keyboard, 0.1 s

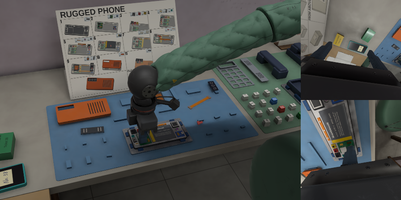R 7 718 689, 0 100 0, 30 0 -95, 0. L -489 508 588, 0 100 0, 88 0 47, 110. Camera 1506, 3 64 77, 100 -4 0

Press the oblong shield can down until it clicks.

R> f2
